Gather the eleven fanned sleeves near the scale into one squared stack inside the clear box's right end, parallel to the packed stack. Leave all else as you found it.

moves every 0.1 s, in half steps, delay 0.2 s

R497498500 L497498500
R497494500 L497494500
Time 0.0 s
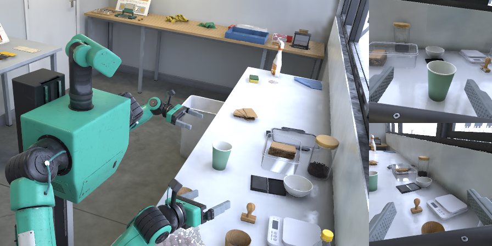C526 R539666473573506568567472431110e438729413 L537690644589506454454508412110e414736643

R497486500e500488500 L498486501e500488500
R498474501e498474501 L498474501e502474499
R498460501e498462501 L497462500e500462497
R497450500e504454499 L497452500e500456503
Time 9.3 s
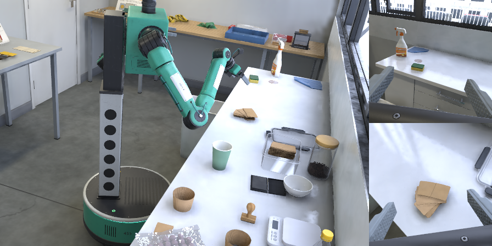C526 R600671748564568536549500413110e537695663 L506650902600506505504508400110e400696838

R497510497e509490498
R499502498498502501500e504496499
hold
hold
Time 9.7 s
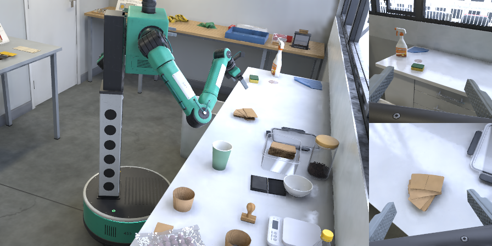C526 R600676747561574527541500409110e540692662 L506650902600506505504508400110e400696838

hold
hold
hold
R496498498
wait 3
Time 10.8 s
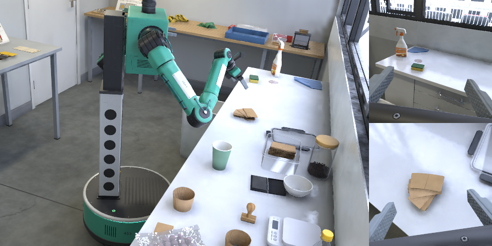C526 R600677747560575527542499409109e540691662 L506650902600506505504508400110e400696838

R516524513486472508500
R517528515485470510497
R517530515482470509500
R518530516482468509497
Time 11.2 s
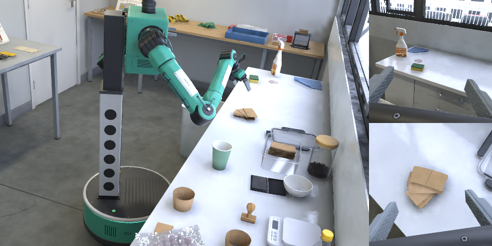C526 R603682750551581529558494419101e544687660 L506650902600506505504508400110e400696838

R518528516483468511500
R517528515485468510497
R516530513485468510500
R518528513483470511497
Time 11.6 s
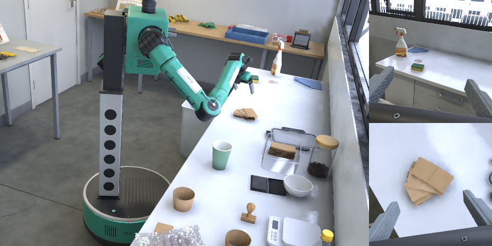C526 R608689753537588528575489435095e549682663 L506650902600506505504508400110e400696838

R518528513482470509500
R518528513482468509500
R520528512485468510500
R518528513485470510495
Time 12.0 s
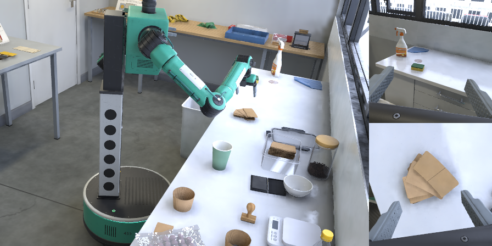C526 R612695757525594524589488456092e555678667 L506650902600506505504508400110e400696838

R517528512482470509500
R519526511482468509497
R520528509485468510500
R519528511485470510497
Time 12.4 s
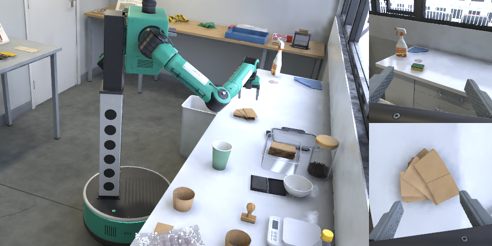C526 R617702760513598515597491480084e560673674 L506650902600506505504508400110e400696838

R519528511483470508500
R519530511483472508496
R513542507488478507500e507498543
R508554504493486503500
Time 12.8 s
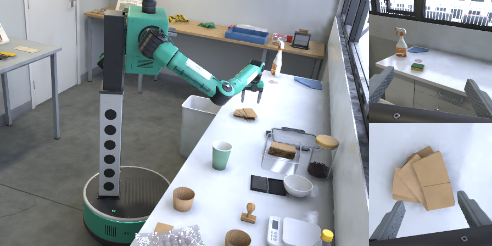C526 R621709762503600505600497504077e565668683 L506650902600506505504508400110e400696838

R502552499
R499536498
R497520497
R499506498500500500497
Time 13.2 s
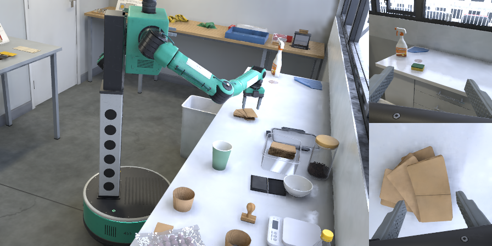C526 R623719763500600500599500512077e565669690 L506650902600506505504508400110e400696838

hold
hold
hold
hold
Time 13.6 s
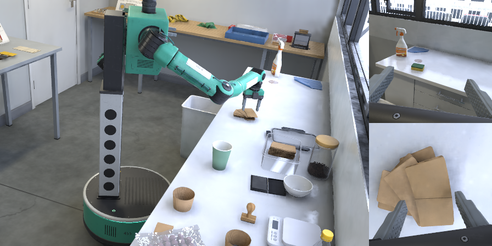C526 R623721764500600500599500512074e565670690 L506650902600506505504508400110e400696838

R499500498
R500504500
R500506500500498500500
R500508500
R499508498
R499508498
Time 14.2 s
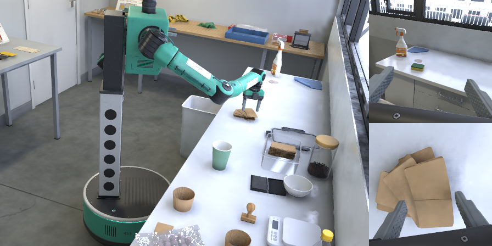C526 R623722764500600500599500513074e565670691 L506650902600506505504508400110e400696838

R499506498
R499506498
R497508497
R497508497
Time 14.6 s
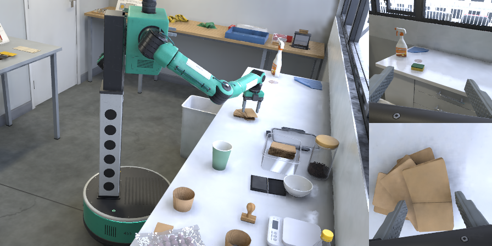C526 R623724764500600500599500513074e565670691 L506650902600506505504508400110e400696838

R499508498
R499498498
hold
hold
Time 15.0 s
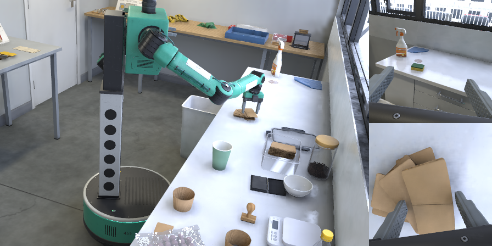C526 R623725764500600500599500513074e564671691 L506650902600506505504508400110e400696838

hold
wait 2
R500498497502500499500
R500496497502500499480
R500496497
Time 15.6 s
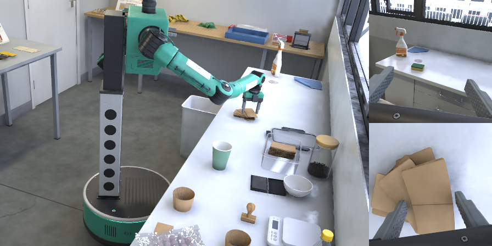C526 R623725764500600500599500513074e564671691 L506650902600506505504508400110e400696838

hold
hold
hold
R493494498500494500500
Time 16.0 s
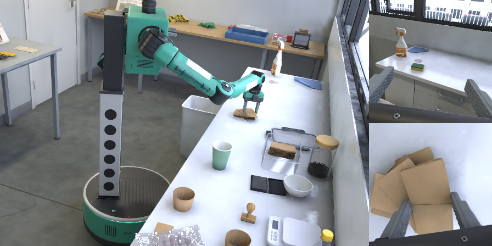C526 R624725764500600500599500513060e564671691 L506650902600506505504508400110e400696838

R489492496500486500490
R485492497500480500500
R483496498500476500500
R482498497500474500500
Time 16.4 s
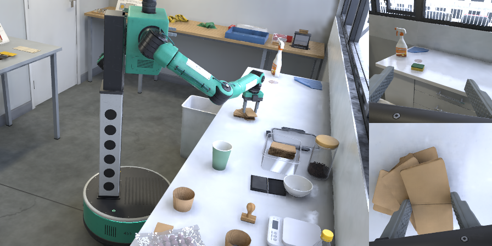C526 R622724763500600500598500520060e565670690 L506650902600506505504508400110e400696838

R482498497501474502500
R483502498501478502500
R486504498500482500515
R490504498500488500500
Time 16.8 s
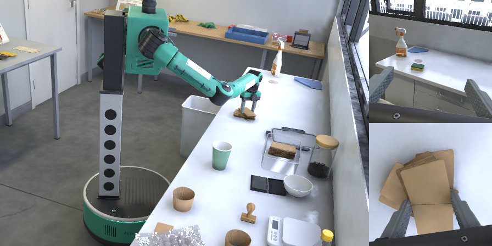C526 R619724763500600500593500538060e564670687 L506650902600506505504508400110e400696838

R496500498
hold
hold
R499502498
R500506497502502499479
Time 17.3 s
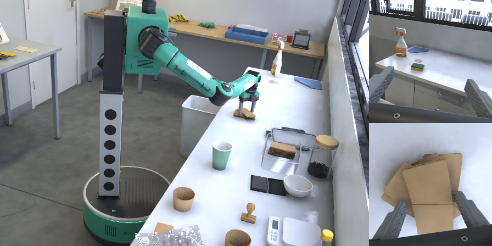C526 R618725764500600500590500544075e564670686 L506650902600506505504508400110e400696838

hold
hold
hold
hold
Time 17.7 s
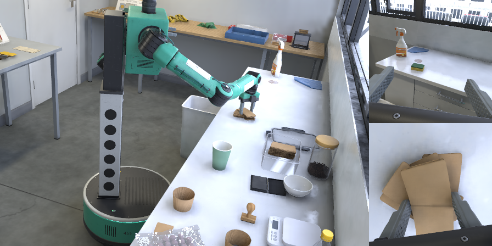C526 R618726763500600501590500543061e564671686 L506650902600506505504508400110e400696838

R496494498500494500500
R495490497500486500490
R495490497500476500500
R495494497500470500500
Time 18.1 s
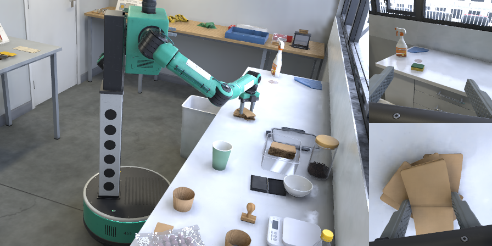C526 R618726763500600501589500546061e564671686 L506650902600506505504508400110e400696838

R493498498500468500500
R492498496500466500500
R493498495500466500500
R493498495501466502500
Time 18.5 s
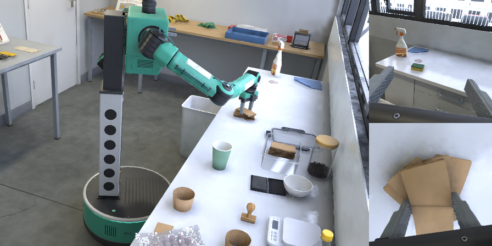C526 R617725763500600500577500564060e565669685 L506650902600506505504508400110e400696838

R493498495501468502500e499500496
R493498495500468500500
R495502497500472500500
R496504498502478499514
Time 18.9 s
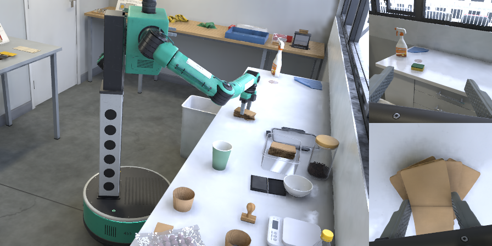C526 R615725762499600501558500581060e565668683 L506650902600506505504508400110e400696838

hold
hold
R499498498500500500500
hold
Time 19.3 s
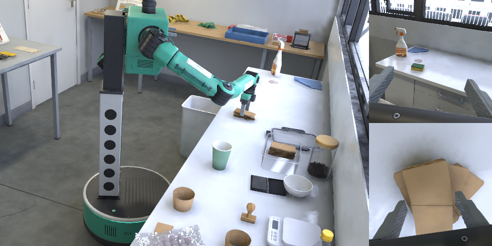C526 R615726762500600501547499588074e565668682 L506650902600506505504508400110e400696838

R499502498
R499504498500502500500
hold
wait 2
R497498497500500500479
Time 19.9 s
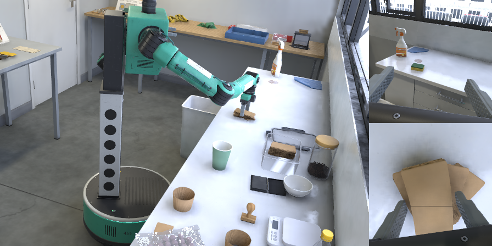C526 R615726762500600500548500588074e565668683 L506650902600506505504508400110e400696838

hold
hold
hold
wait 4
R499496498500496500500
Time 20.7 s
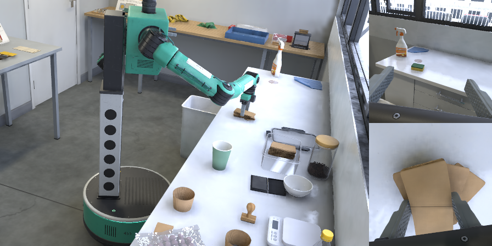C526 R615727762500600500548500588061e565668683 L506650902600506505504508400110e400696838

R499492498500490500500
R497492497500482500490
R498494494500472500500
R501498494500468500500
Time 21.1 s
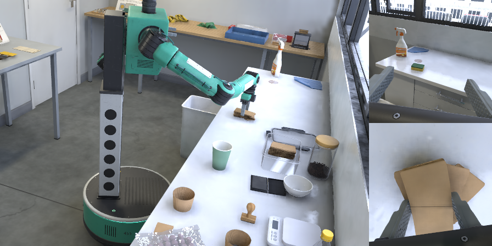C526 R615726762500600500544500590061e565668683 L506650902600506505504508400110e400696838

R501504494502474499500
R499506496502484499522
R497502497500492500500
hold
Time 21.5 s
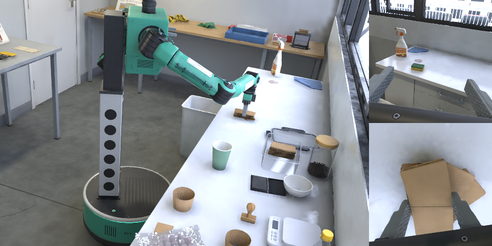C526 R615726761500600501525499597061e566666682 L506650902600506505504508400110e400696838

hold
R499504498
R499514498500502500500
R497518500
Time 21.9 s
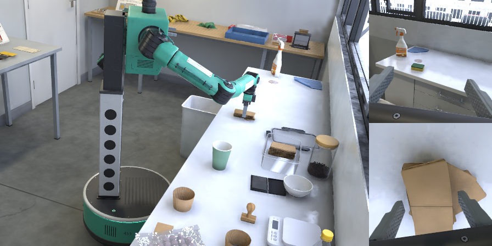C526 R615727761500600500523500597083e566666682 L506650902600506505504508400110e400696838

R497514500
R499506498
hold
hold
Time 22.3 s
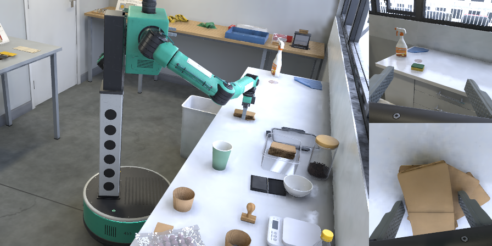C526 R615730762499600500524500597083e565667683 L506650902600506505504508400110e400696838

R497498497500502500471
hold
R499498498
hold
hold
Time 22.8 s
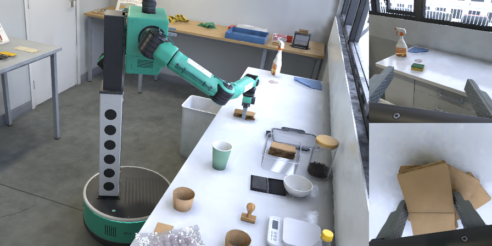C526 R615730761499600500524500597061e565667682 L506650902600506505504508400110e400696838

R500496500502506499500
R500492500502514499490
R501492502500522500500
R503496503500530500500
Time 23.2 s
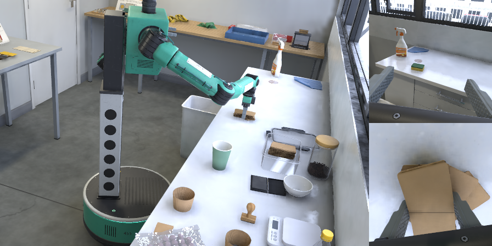C526 R615730762500600500527500596061e565667683 L506650902600506505504508400110e400696838

R503498503500534500500e496512511
R503498503500534500500
R503498503500532500500
R503498503499532498500
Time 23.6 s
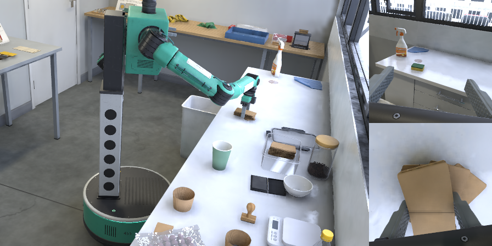C526 R616729763499600500548500588061e565669684 L506650902600506505504508400110e400696838

R503498503499532498500
R503498503502534499500
R503498503502534499500
R503498503500532500500
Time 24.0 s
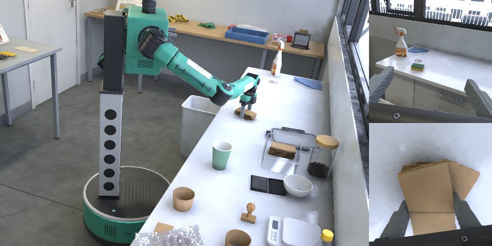C526 R617729764500600500568500574061e565670686 L506650902600506505504508400110e400696838

R501500502500526500500
R500504500500520500516
R500504500500512500500
hold
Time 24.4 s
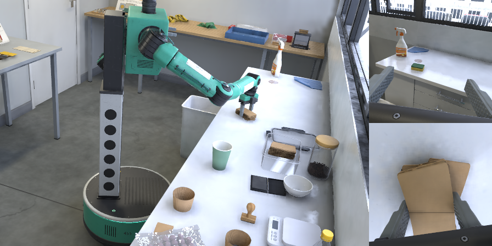C526 R618730765500600500583500556067e564671688 L506650902600506505504508400110e400696838

R499498498
hold
R497502497
R497504497500498500477
R499504498
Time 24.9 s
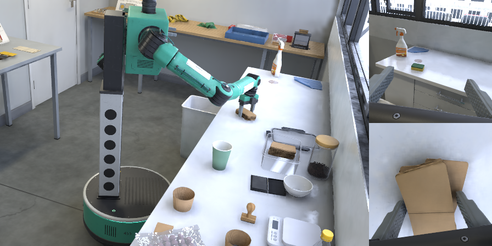C526 R618730765500600500584500554077e564671688 L506650902600506505504508400110e400696838

hold
hold
hold
R500494500502506499500
R501490502502514499490
